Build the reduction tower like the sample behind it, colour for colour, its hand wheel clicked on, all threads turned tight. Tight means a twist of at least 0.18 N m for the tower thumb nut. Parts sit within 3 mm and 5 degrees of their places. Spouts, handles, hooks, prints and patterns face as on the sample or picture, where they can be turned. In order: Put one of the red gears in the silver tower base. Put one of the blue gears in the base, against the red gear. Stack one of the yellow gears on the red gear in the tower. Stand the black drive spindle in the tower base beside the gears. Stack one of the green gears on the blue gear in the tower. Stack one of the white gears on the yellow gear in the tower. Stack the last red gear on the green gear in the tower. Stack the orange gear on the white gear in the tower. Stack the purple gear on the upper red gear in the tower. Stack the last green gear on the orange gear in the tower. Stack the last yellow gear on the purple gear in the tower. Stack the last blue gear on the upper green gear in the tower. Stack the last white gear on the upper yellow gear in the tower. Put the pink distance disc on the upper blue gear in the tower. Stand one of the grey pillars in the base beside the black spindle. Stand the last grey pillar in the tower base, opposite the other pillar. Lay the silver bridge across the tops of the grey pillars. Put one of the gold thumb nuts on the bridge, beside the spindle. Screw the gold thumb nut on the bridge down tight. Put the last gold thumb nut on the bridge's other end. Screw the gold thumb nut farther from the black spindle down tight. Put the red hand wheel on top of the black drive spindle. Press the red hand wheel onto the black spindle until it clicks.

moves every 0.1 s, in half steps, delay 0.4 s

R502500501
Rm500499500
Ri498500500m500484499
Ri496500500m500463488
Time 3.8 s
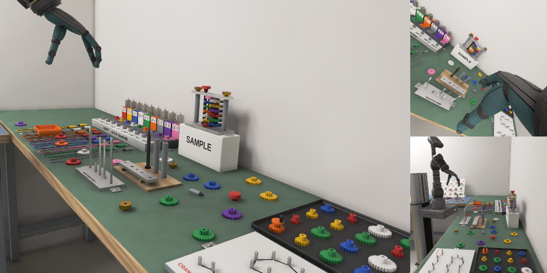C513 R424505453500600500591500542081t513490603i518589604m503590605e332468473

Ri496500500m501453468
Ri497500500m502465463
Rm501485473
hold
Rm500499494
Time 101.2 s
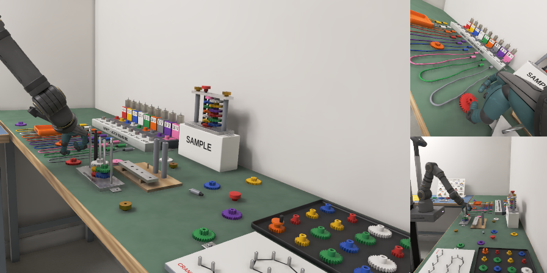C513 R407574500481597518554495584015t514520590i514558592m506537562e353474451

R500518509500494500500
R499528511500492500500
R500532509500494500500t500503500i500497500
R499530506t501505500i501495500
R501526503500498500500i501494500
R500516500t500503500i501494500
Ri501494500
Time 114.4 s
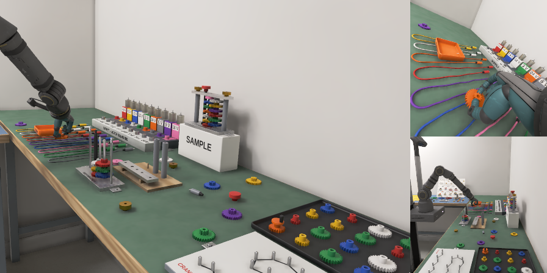C513 R378573552476596513530495595006t515526590i515551592m506537554e354481469

R514418460
R511442470t501503499i501496499m500500499
R510462481498502499500i501497499
R506480489t500501499i500498499
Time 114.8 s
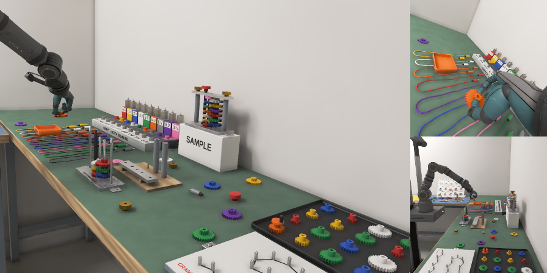C513 R380552546476596514532494595006t515525590i515551592m506537556e344473461

hold
Rm500500501
hold
hold
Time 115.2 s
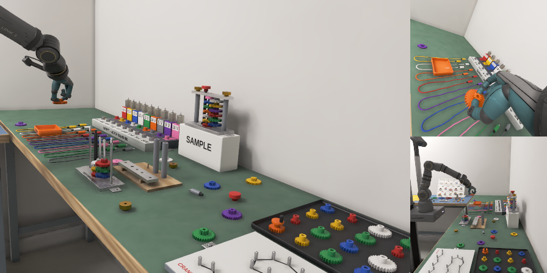C513 R382542541477596514534495594006t515525590i515551592m506537556e339470454

B500497500
B500490500
B500479500
B501467500
B501457500
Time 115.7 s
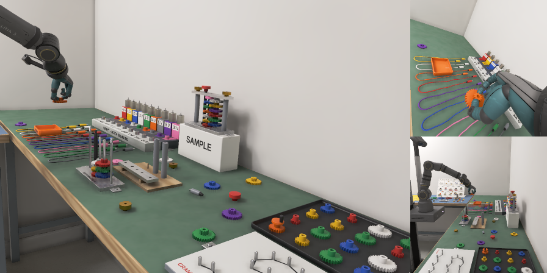C513 R382541541477596514534495594006t515525590i515551592m506537556e338470454

B501448500
B501442499
B501437499
B501434500
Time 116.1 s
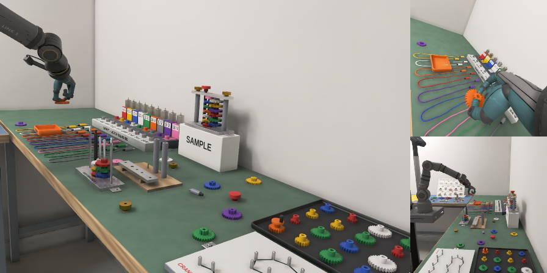C513 R386541535477596514534495594006t515525590i515551592m506537556e344470447

B501433500
B501434500
B501438500
B501443500
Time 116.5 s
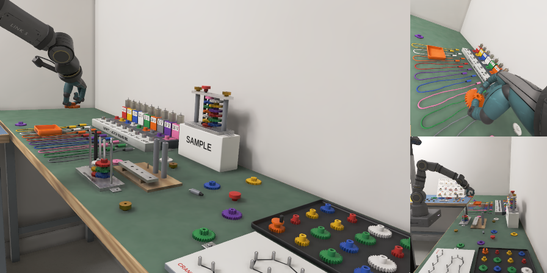C513 R402541515477596514534495594006t515525590i515551592m506537556e359470428

B501451499
B501459499
B501469500
B500480500
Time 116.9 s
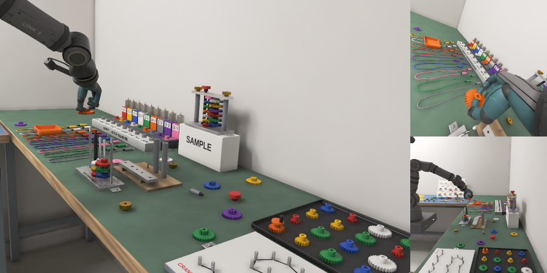C513 R420541493477596514534495594006t515525590i515551592m506537556e376470406

B500491500
hold
hold
R502500501
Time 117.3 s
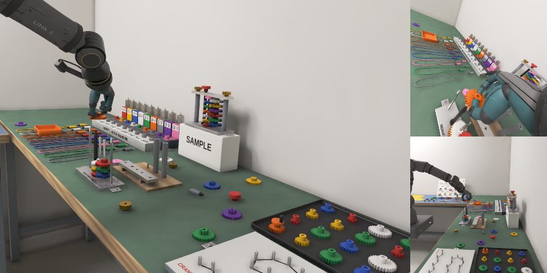C513 R432541478477596514535495594006t515525590i515551592m506537556e388470392

hold
hold
hold
R504508493
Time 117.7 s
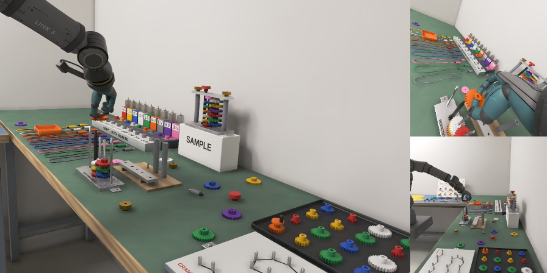C513 R433541477477596514534495594006t515525590i515551592m506537556e389470390

R505516487
R507526479500502500500
R508530477
R507526479
R505518487502502501500
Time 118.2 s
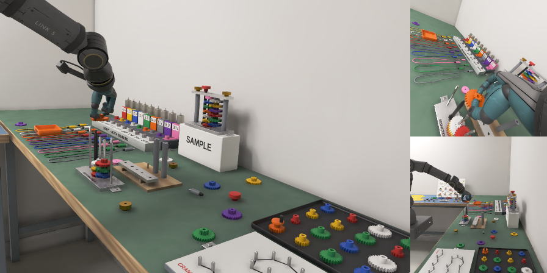C513 R433542477477596514534495594006t515525590i515551592m506537556e390470390

R504510493
hold
hold
hold
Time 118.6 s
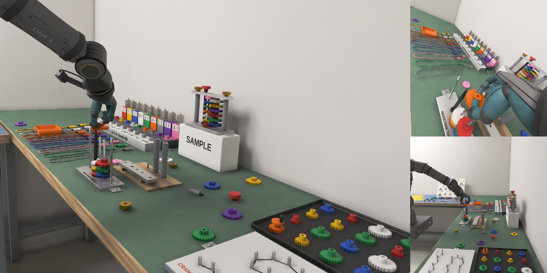C513 R434547473477596514535495593006t515525590i515551592m506537556e390470390

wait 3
R502500501
R501502503497500501500
R500506504
R501508503
R502510501
R503512499
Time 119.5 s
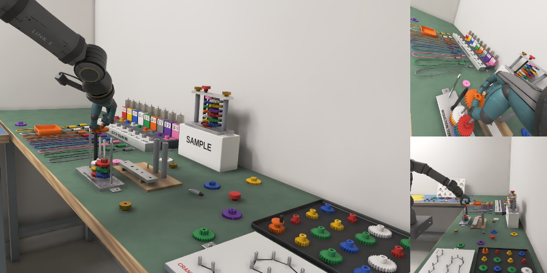C513 R434548472477596515536494593006t515525590i515551592m506537556e390470390

R501512498
R501512498
R501512498
R502512501
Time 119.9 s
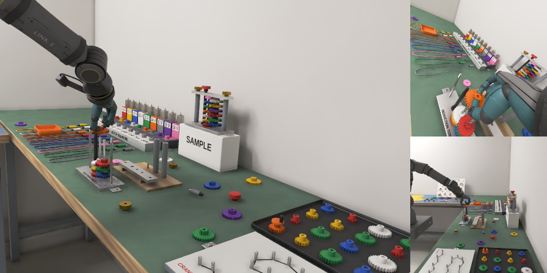C513 R434549473477596514536495593006t515525590i515551592m506537556e391471390

R502512501
R502512501
R501510498
hold
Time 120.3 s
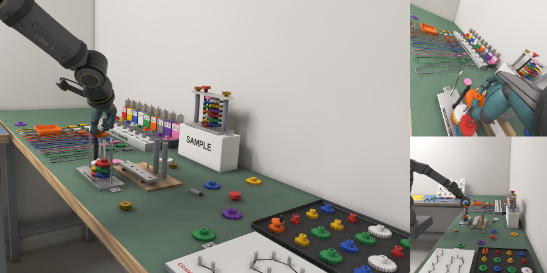C513 R434552473477596514536496593006t515525590i515551592m506537556e392471391

hold
hold
R503506499
R503518499
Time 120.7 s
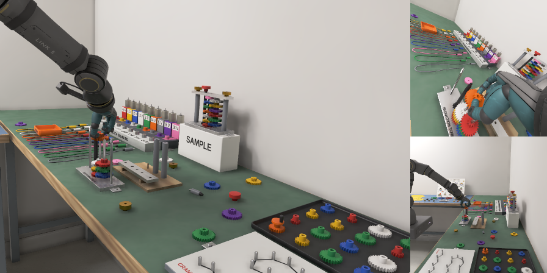C513 R434554473477596514536495593006t515525590i515551592m506537556e392471392

R501536498
R500548500
R500550500
R503544499
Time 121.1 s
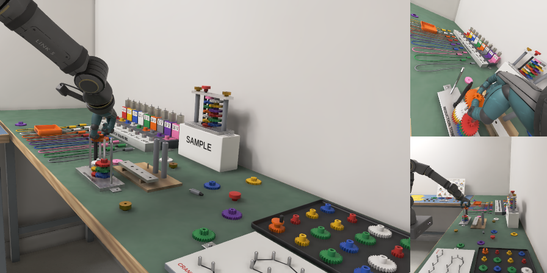C513 R434555473477596514536495593006t515525590i515551592m506537556e393471392

R503534499
R501526498
hold
R501506498
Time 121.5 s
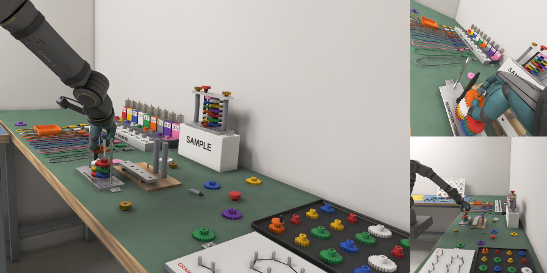C513 R434563473477596514536496593006t515525590i515551592m506537556e396473395

hold
hold
hold
Ri500499500
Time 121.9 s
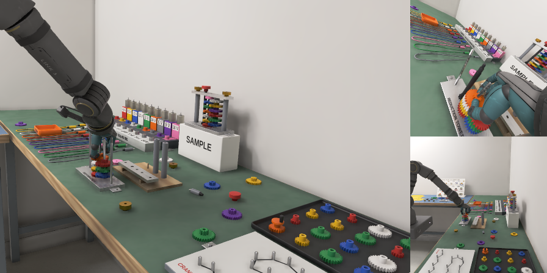C513 R434567473477596514536495593006t515525590i515551592m506537556e398474396

R502498501t500499500i500499500
R502496501i500501500
R502492501t500498500i500502500
R501480498t500498500i500503500
R501464498t500497500i500503499
R500432500t499497500i499505499m500500502
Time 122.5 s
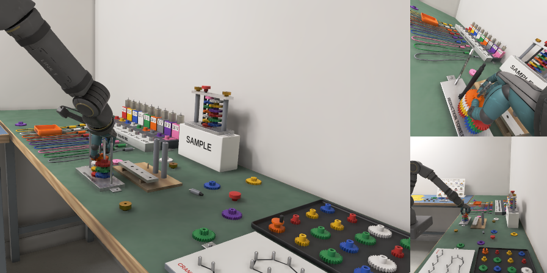C513 R434567473477596514536495593007t515525590i515551592m506537556e399474396

R503406499t499499501m500500504
R515396492t499499501i499503500m500500504
R532408483500502500500m500500503
R560444468500508500500t500499500i500501500m500500502
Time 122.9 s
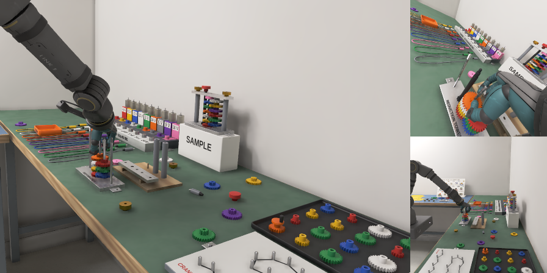C513 R434563473477596514536495593011t515522590i515555592m506537556e397473395

R588484453500514500500
R612520441500520500500
R623540433500522500500m500500501
R629548430500524500500
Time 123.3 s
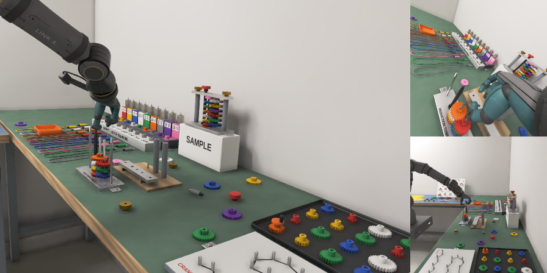C513 R438546471477596514537495593014t514521591i514558591m506537561e391470390

R631550426500524500500
R633552427500526500500
R633552427500526500500
R630550428501526498500
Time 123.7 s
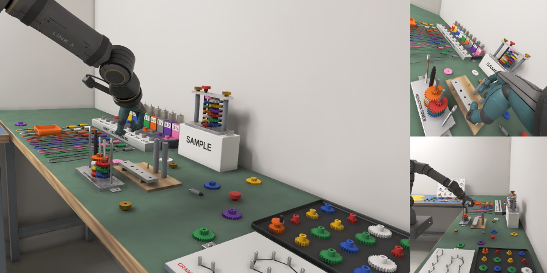C513 R457549461479596517548495588015t514520590i514559591m506537562e396472391

R630550428499524497500
R630550428499524497500
R629550430498524499500
R621546432500524500500
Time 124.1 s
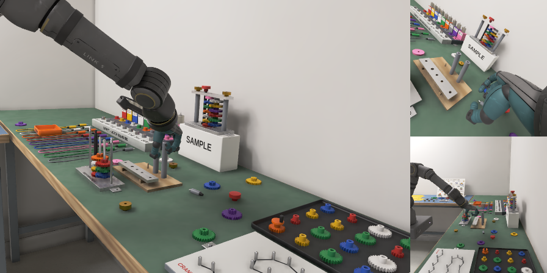C513 R481558448481596520561496579015t514520590i514559591m506537562e409478393

R607542441501522498500
R585532454501516498500
R559522470501512498500
R533512484
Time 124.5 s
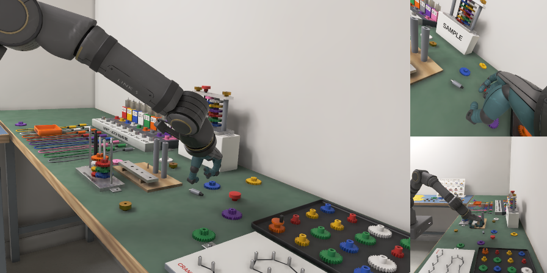C513 R504568435484596522572496570015t514520590i514559591m506537562e424489393

R518506491
R509502496
R505500498
R503500499500502500500
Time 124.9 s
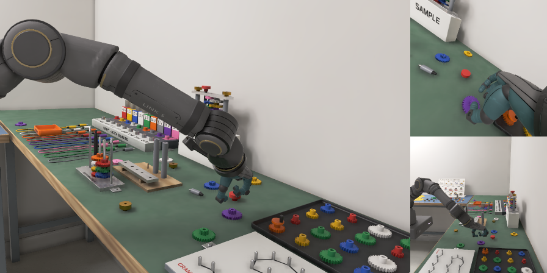C513 R519573427487596524578496562015t514520590i514559591m506537562e434501391

hold
hold
hold
hold
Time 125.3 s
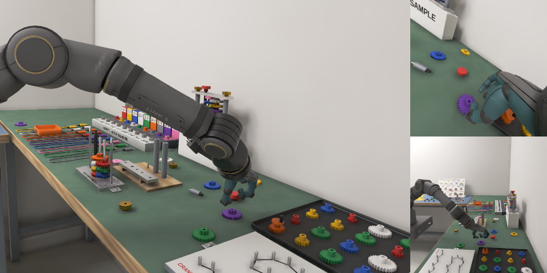C513 R521574426487596524579495562015t514520590i514559591m506537562e435503391

R499504502500494500500
R496508503500486500500
R496516507500472500500
R495520509501464498500
R495526509501468498500
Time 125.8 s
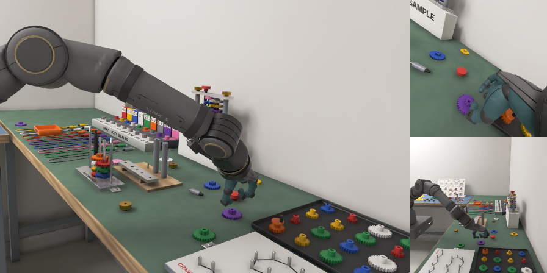C513 R521574426487596524579495561015t514520590i514559591m506537562e435503391

R495526504500478500500t500503500i500497500
R498524504500488500500t501505500i501495500
R499522502
R500514500i500495500
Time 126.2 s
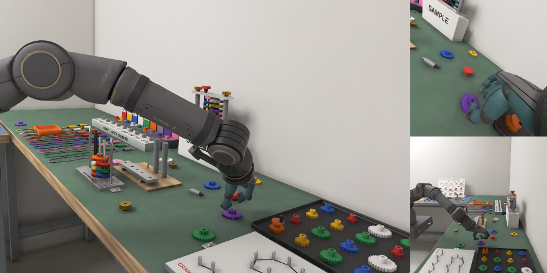C513 R520577427484596521567495574015t514520590i514559591m506537562e438508390

Ri500495500
Rt499501500i500495500
Rt500502501i500501500
Rt499499500i500499499
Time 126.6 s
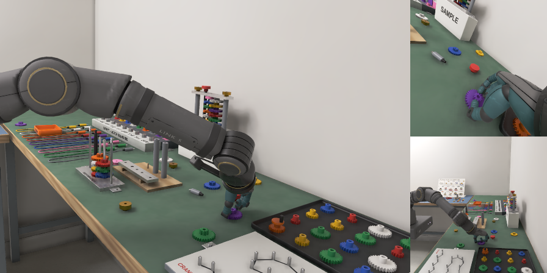C513 R520581428483596520562495579008t515525590i515554591m506537562e440514389

Rt500501500i501496498m500500498
Rt500502499i501494498m500500497
hold
Rt500503499i501495498m500500497
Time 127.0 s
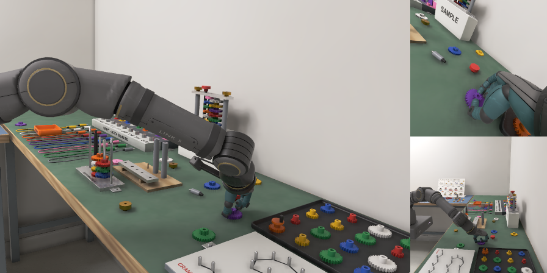C513 R520581428483596520562495579006t515526590i515553592m506537562e440514389

hold
R500494500m500500497
R500480500
R500456500
R497432501i500496498m500500498
R487416507502498501500t500501500i500498499e481456510
R473408517501496503500
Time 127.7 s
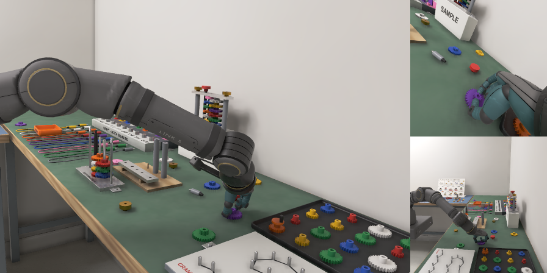C513 R520581428482596520562495579006t515526590i515551592m506537557e440514389

R455420531499492502500m500500501
R437436539500488500500
R414448552500482500500
R395450563500478500500
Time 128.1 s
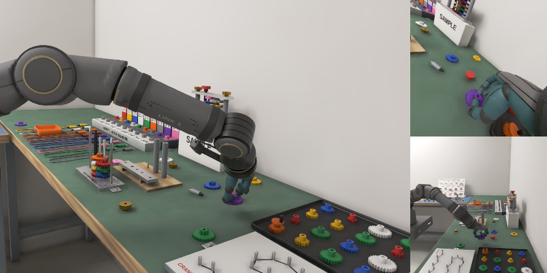C513 R519571428482596520562495579006t515526590i515551592m506537555e438509389

R380450571500478500500t500502499i500497499
R370452572499476502500t500503499
R366458572499476502500i501496499m500500499
R363464569499474502500t501504498i501496498
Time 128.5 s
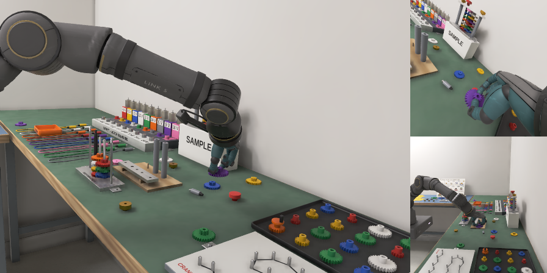C513 R508558435481596519556494583006t515525590i515551592m506537556e430496392

R361472568502476501500m500501498
R359478564501476503500t501505498i501495498
R361484559499476502500m500501498
R368490555499476502500
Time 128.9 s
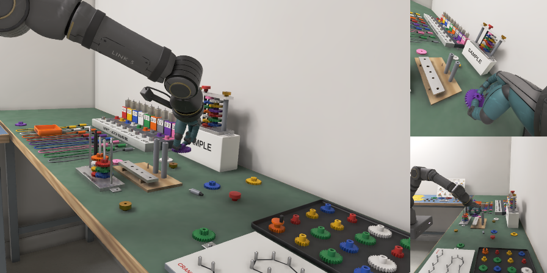C513 R486550448479596516544495590006t515525590i515551592m506537556e416482394

R384496546500480500500
R405502536500484500500
R431512525500486500500
R456524515501490503500
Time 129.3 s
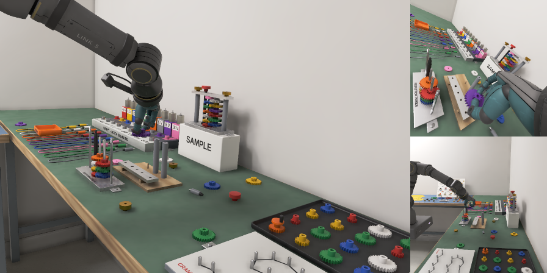C513 R460546459476596513530495595006t515526590i515550592m506538554e403474393

R478526509501492503500t500503499i500497499
R491522504m500499502
R497512501m500499503
R500506500500498500500
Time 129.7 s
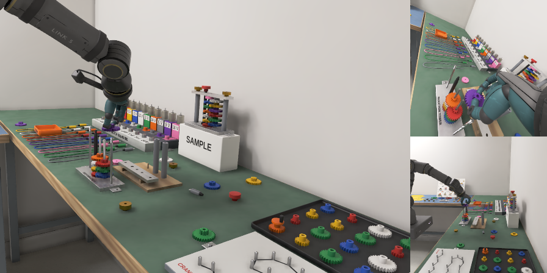C513 R442546467475596510519495598006t515525590i516550592m506538553e395472391

Rm500500502
R503500499
hold
hold
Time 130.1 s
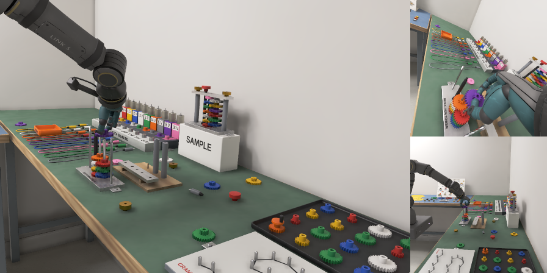C513 R438550468474596509516495599006t515525590i515551592m506537555e396472392

hold
R501502498
R501504498
R501506498
R503508499
R504510497
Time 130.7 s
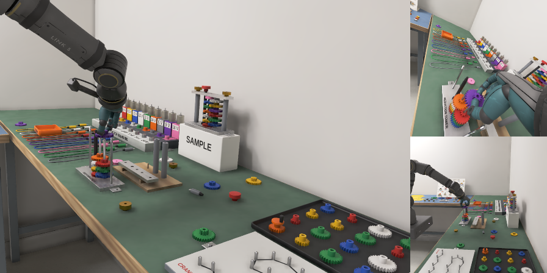C513 R439550468474596509515495599006t515525590i515551592m506537556e396472392

R503510499
R501512498
R501512498
R501510498
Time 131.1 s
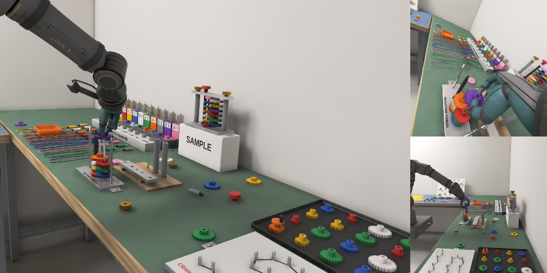C513 R439551468474596509515495599006t515525590i515551592m506537556e397472392

hold
hold
hold
R502506501
